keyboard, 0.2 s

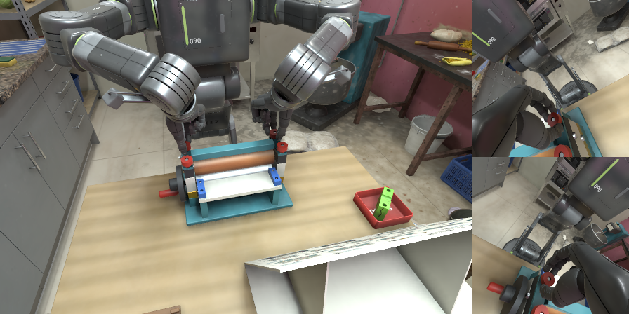R -125 370 489, 1 100 1, -9 -1 100, 21, tips 15 29 125, 24 64 125, 6 66 125, -9 40 65, -21 39 58. L 89 373 533, 0 100 0, 32 0 -95, 15, tips 22 -33 123, 24 -66 125, 5 -60 124, -10 -43 56, -22 -41 51. Base. Camera 1429, -1 64 76, 100 1 0

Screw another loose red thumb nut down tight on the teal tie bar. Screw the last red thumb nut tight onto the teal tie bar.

R> a1 e1 x16 thumb 0 6 -2 index 0 -1 0 L> a1 x14
